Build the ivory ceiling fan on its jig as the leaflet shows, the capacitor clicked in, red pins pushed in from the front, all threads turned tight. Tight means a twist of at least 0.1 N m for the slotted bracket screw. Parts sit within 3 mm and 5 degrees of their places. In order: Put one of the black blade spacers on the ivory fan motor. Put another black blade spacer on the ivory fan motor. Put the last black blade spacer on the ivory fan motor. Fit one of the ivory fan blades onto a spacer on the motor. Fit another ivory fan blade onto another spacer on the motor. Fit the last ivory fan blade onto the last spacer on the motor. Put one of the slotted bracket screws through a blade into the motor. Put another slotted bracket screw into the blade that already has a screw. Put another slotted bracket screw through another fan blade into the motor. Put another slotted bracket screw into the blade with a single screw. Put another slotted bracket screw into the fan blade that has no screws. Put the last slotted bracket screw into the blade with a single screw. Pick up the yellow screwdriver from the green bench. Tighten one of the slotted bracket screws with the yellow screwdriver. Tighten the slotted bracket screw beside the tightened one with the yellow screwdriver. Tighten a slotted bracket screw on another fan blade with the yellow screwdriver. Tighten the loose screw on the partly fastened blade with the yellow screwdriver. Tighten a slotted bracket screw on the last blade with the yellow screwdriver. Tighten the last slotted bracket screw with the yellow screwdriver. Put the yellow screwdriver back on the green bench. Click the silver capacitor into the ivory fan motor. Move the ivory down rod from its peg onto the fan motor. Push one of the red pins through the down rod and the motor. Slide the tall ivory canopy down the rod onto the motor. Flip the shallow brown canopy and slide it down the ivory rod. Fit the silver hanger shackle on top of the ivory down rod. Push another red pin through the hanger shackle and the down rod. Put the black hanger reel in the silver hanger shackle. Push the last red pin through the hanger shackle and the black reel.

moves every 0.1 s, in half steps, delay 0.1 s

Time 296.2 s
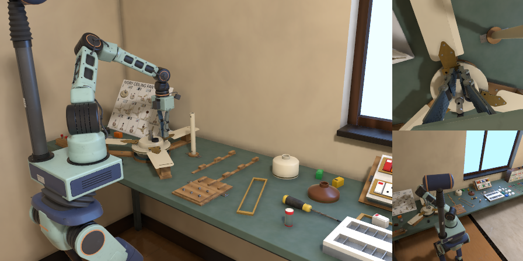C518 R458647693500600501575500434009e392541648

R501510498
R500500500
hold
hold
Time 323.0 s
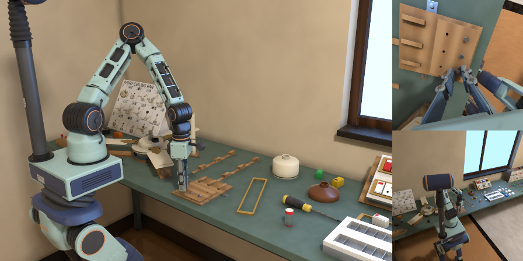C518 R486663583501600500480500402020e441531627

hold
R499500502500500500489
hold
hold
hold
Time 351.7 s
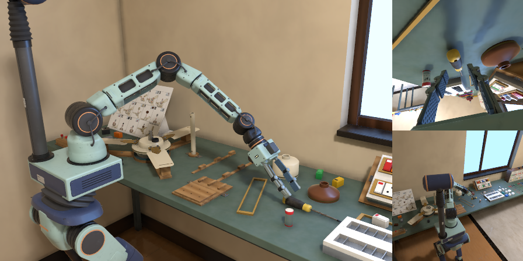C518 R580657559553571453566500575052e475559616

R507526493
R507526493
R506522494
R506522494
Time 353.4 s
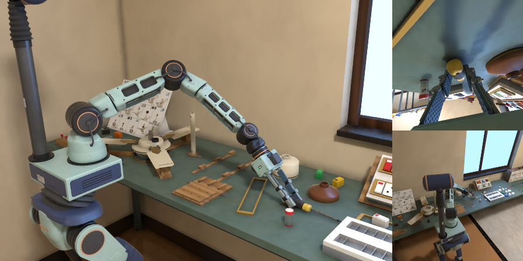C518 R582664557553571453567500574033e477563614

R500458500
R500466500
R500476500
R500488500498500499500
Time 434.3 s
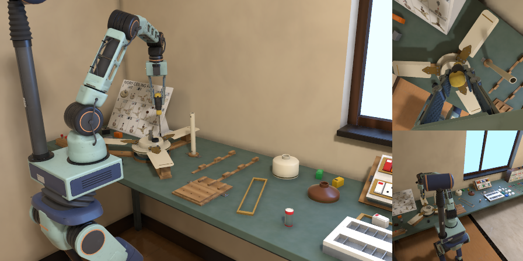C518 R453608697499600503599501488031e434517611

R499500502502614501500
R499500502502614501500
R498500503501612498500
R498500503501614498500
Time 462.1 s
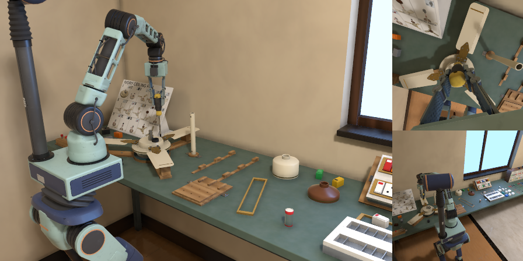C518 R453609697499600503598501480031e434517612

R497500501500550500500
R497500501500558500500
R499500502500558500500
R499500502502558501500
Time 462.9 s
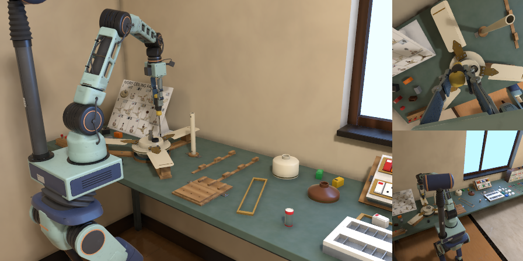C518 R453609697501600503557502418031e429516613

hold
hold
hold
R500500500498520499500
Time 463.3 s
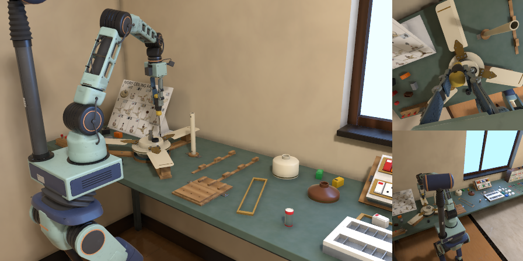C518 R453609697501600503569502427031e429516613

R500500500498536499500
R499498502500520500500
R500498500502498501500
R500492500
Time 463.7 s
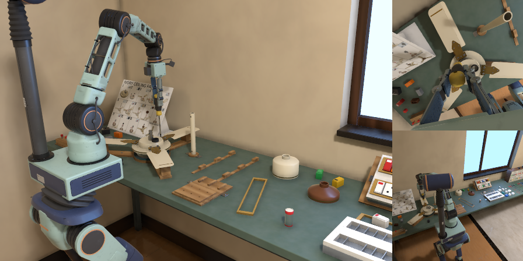C518 R453609697501600502558501418031e428516613

R500488500
R500484500
R500486500
R500492500
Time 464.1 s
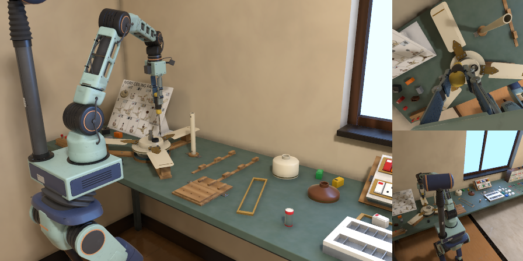C518 R453606697501600503559502419031e428515613

hold
hold
Re508502498
Re520504494
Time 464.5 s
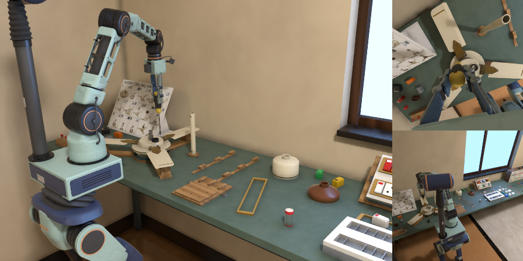C518 R452605697501600503559502419031e429516612

Re529506492
Re532508492
Re532510492
Re532512492
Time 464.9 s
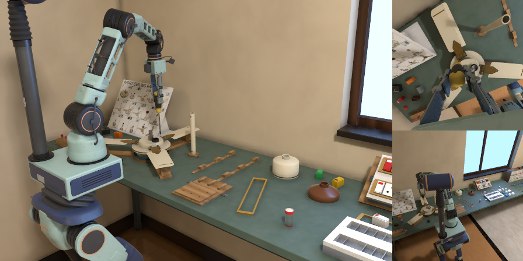C518 R453606697501600503559502419031e433517611

Re530510494
R500498500
hold
hold
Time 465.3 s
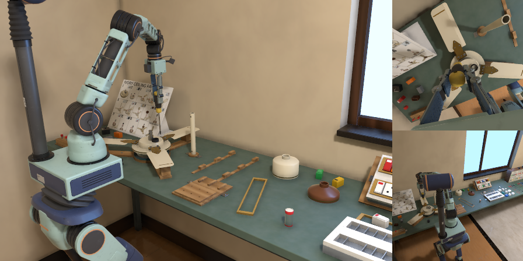C518 R453605697501600503559502419031e439518609

hold
R500496500
R500494500500492500500
R501494498500450500500
R505494496500408500500e527512491
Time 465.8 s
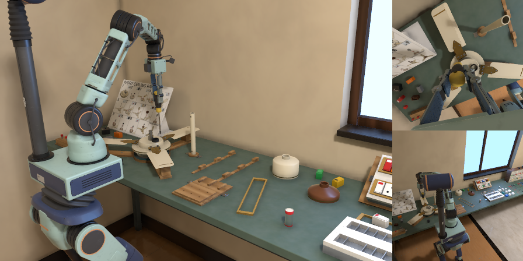C518 R453605697501600503565502424031e440519609

R509496494500388500500
R510498492500386500500
R510500492498386499500e542520491
R513500492498386499500
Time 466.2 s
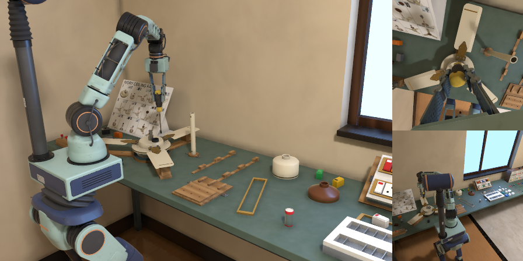C518 R454604696499600503600501497031e448522607

R515500491499386502500
R514500490499384502500
R513500492500384500500e539530495
R512500493500384500500e539532495
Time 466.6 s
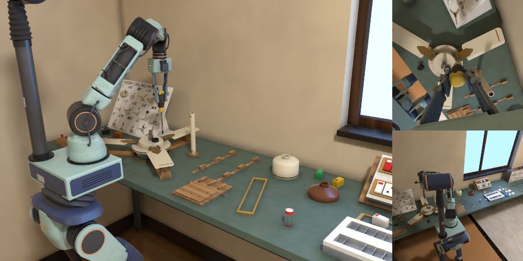C518 R457604693497600501566502575031e456528605

R512502493500386500500e534532499
R508506495500384500500e533532500
R504512498500384500500e531534504
R500514500500392500500e527532506
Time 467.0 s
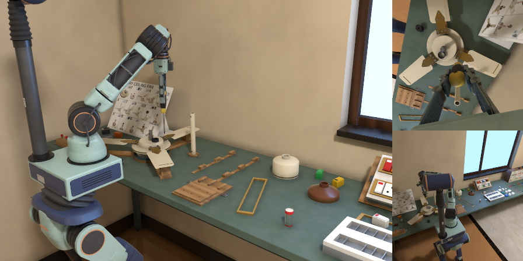C518 R460605692498600499485501599031e464535605

R500514500500434500500e517522504
R500510500500476500500
R500506500
R500502500
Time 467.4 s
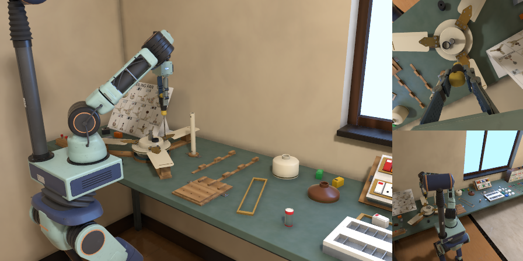C518 R460608692498600498446501584031e466538606

hold
hold
R501500498500546500500
R499500497500594500500
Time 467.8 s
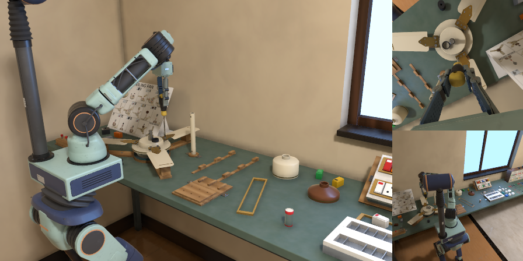C518 R460608692498600498459501591031e465537606

R499500497499608497500e476470494
R498500499498608499500
R501500498498608499500
R498500499498610499500
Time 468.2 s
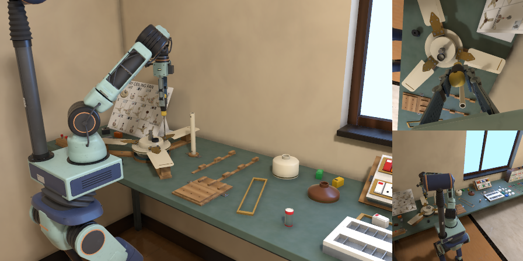C518 R460608692497600500539501592031e460530604

R497500498499610497500e468470498
R497500498498610499500
R498500499500610500500
R498500499498610499500
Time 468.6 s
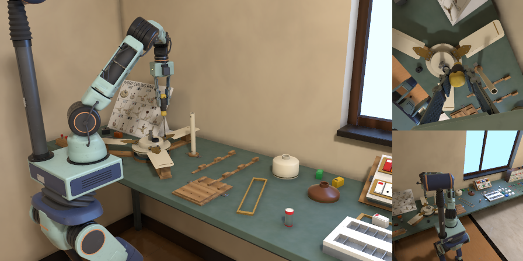C518 R459608691498600502591501542031e454525604

R497500501498610499500
R497500501498610499500e469482504
R497500501500610500500
R499500502500608500500
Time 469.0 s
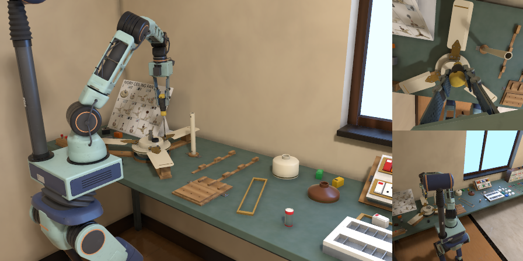C518 R459608692500600503587501451031e444519605

R499500502500610500500
R499500502500610500500
R499500502500608500500e477494509
R498500503500610500500
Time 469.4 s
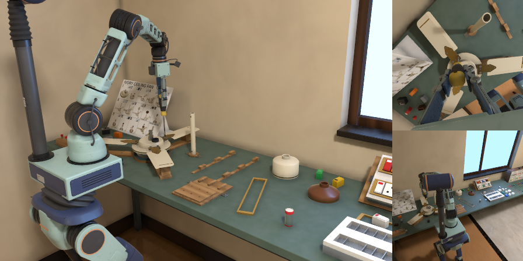C518 R459608692502600502522501402031e438517608

R501500503500610500500
R501500503501612498500
R501500503501610498500
R501500503501610498500e488500511
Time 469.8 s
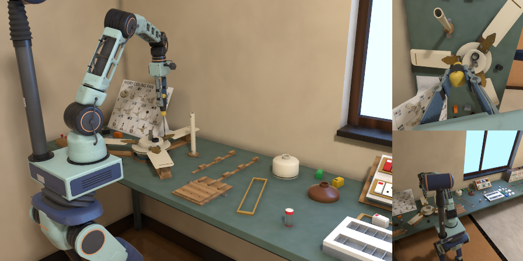C518 R459608693502600500442501419031e433516611

R502500501501610498500
R504500501501612498500
R503500502501610498500
R502500501499602497500
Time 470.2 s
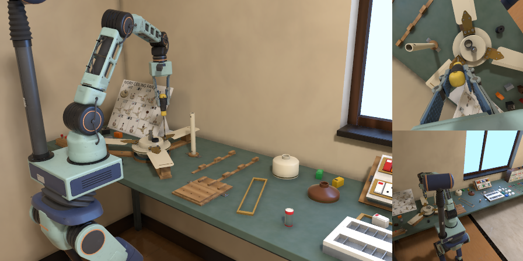C518 R459608693501600498401501489031e430517614

R502500501501564498500
R501500498501522498500
hold
hold
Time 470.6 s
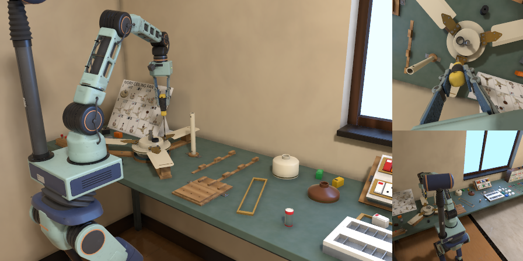C518 R459608693501600498401501517031e429517614

R502496501
R500490500500492500500
R497492501500454500500
R497496501500412500500e515500488
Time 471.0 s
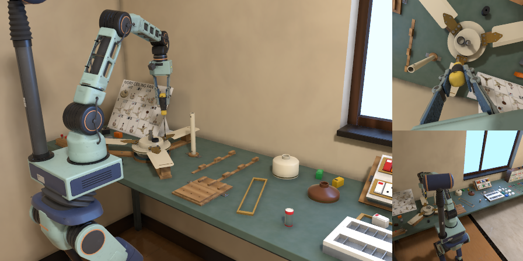C518 R459607693502600498400502502031e429516614

R498500499500394500500
R499500497499390502500
R497500498499390502500
R498500499500388500500
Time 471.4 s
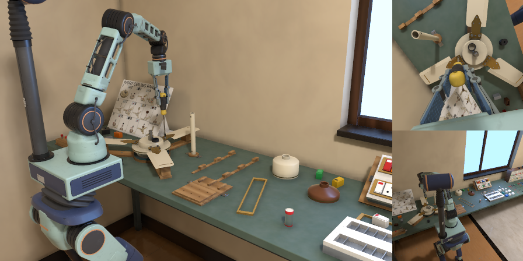C518 R459607693503600499431501428031e432516611

R498500499502390501500e521502483
R499498497499388502500
R501500496499390502500
R498500499500390500500
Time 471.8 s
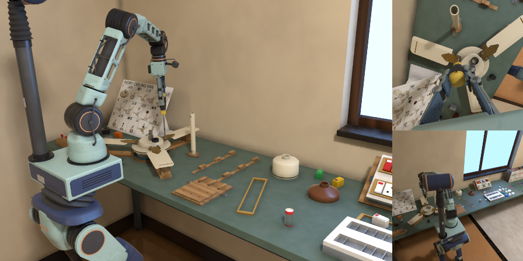C518 R458607692502600502508502400031e436517608

R501500498500390500500e528506487
R501500498500390500500
R504500498499390502500
R501500498500388500500
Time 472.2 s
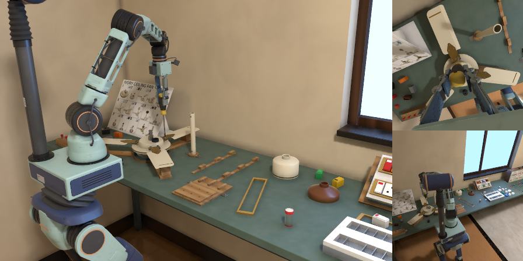C518 R459607692500600503573502431031e441518606

R501500498500390500500e537518491
R501498498500390500500
R504500501500388500500
R502500501500388500500
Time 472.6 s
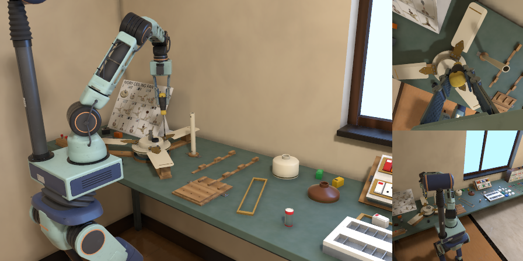C518 R459607691498600503600502508031e448521604

R502500501500388500500e538528501
R502500501500390500500
R502500501500390500500
R501500503500388500500e534532506
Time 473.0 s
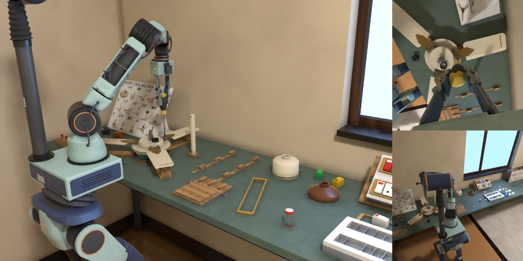C518 R459607692497600500551501586031e457528604

R501500503498390499500
R501500503500390500500
R499500502500390500500e528532504
R500500500501390498500
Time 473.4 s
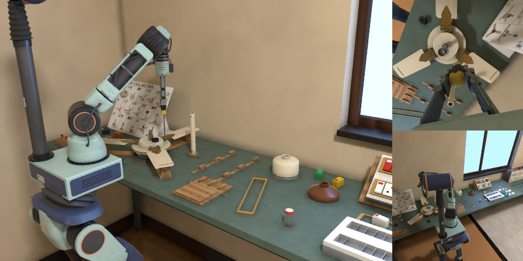C518 R460607692498600498470501595031e464535606

R499500502500388500500
R496500502500390500500e522530507
R496500502500388500500
R498500499498398499500
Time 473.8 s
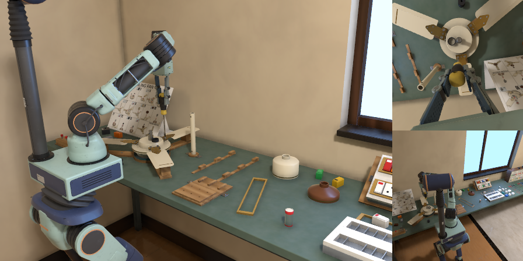C518 R459607692500600498413501550031e468540606

R498504499500436500500e514520504
R498508499500478500500
R500506500
hold
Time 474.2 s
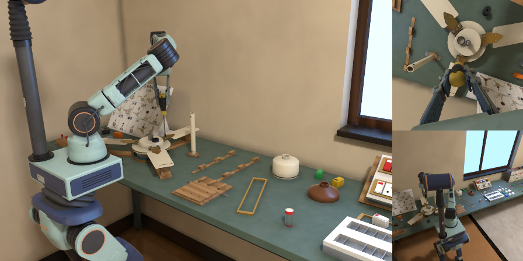C518 R459608692501600498401502513031e471544607

hold
R500498500
R500496500
R500498500
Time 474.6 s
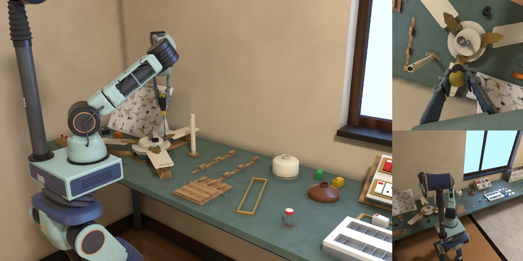C518 R459607692501600498401502513031e470544607

R500504500
R500506500
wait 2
R501498498
R501496498
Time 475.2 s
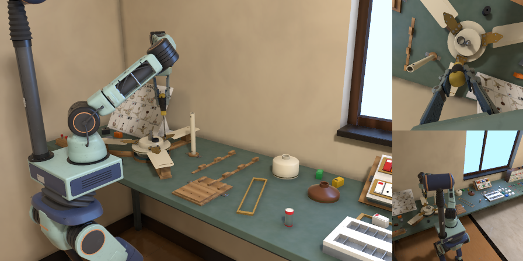C518 R459608692501600498401502513031e470544607

R500498500
R500504500
R500506500
hold
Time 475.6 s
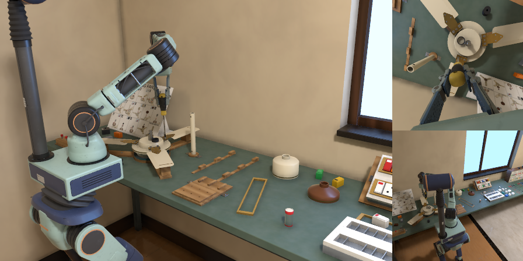C518 R459608692501600498401502513031e471544607

hold
R502500501500546500500
R502500501500592500500e486480500
R502500501500608500500
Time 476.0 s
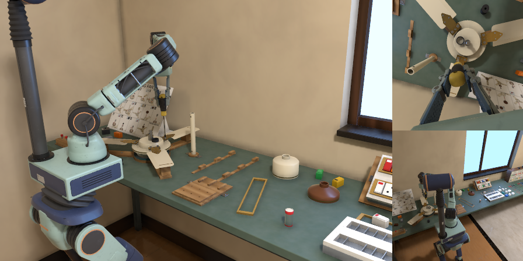C518 R459608692500600498407501536031e469542607

R503500499500610500500
R501500498501610498500
R501500498501608498500e478472493
R500500500501610498500
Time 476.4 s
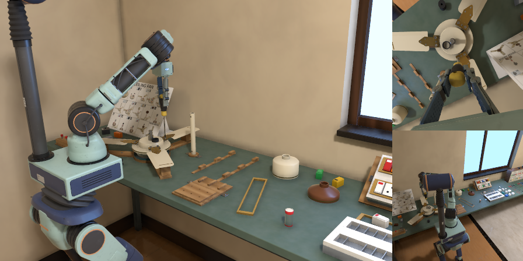C518 R460608692498600498465501594031e464535605

R500500500501610498500
R498500499501610498500
R498500499501610498500e473472494
R500500500501610498500
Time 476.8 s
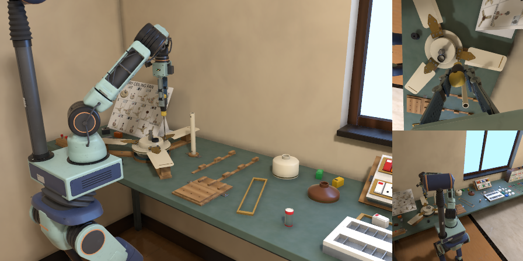C518 R459608692497600500545501589031e458529604

R501500498500612500500
R500500500501612498500
R498500499501610498500
R497500501499610497500e466478501
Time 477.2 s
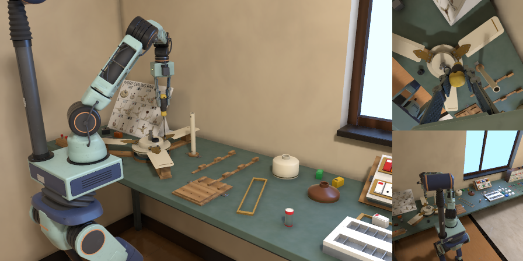C518 R459608691497600502597502525031e450522604

R497500501499608497500
R499500502501610498500
R500500500501610498500
R499500502501610498500
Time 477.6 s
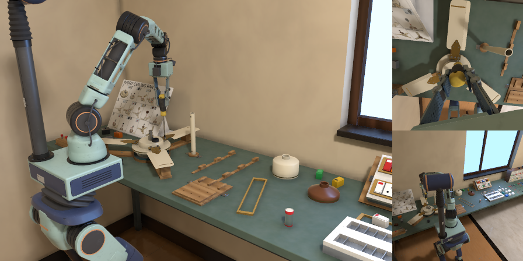C518 R459608692500600503583502445031e442518605

R499500502501610498500
R499500502501610498500e478494512
R501500503501610498500
R501500503500612500500
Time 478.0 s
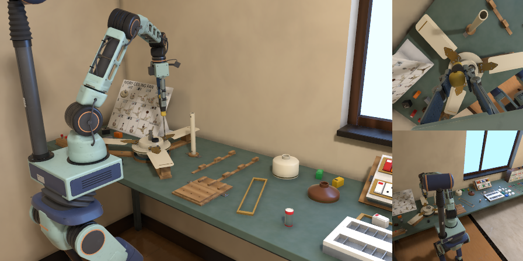C518 R458608692502600502515502401031e436517608

R501500503500612500500
R501500503501610498500
R502500501501608498500
R502500501501610498500
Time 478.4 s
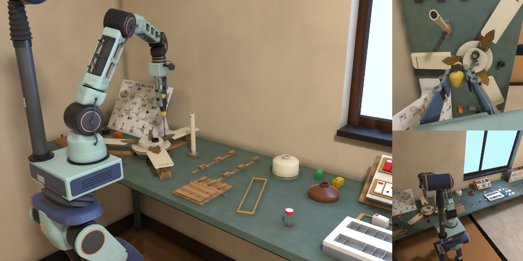C518 R459608693503600500436502423031e432516611

R502500501501610498500e492502512
R502500501501608498500
R504500501502604501500
R502500501501564498500
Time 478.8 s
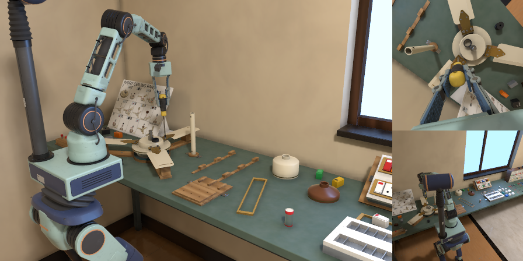C518 R459608693502600498401502486031e430517613

R499500502501522498500
hold
hold
R500496500
